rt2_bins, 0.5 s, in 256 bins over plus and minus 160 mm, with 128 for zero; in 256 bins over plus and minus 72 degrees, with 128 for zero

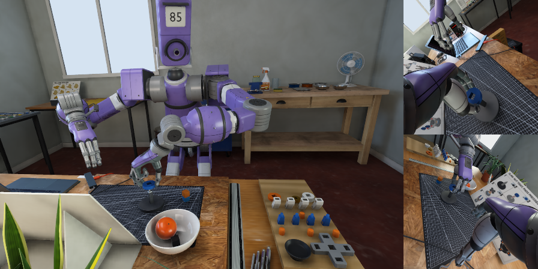R 416 -258 171, 0 -1 -100, 70 71 -1, 96, tips 15 -12 123, 21 106 124, 4 106 125, -13 107 122. L 467 -40 103, -1 0 -100, 3 100 0, 38, tips 15 -20 124, 24 -72 125, 7 -72 125, -10 -43 56. Base. Camera 1081 223 479, -94 -11 -32, -11 99 -4

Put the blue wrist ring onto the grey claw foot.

0 128 128 128 128 128 128 0 128 128 128 128 128 128 128 128 128 128 128 128 128 128 111 129 131 134 195 128 128 128 128 128 128 128 128 128 128 128 128 128 128 128
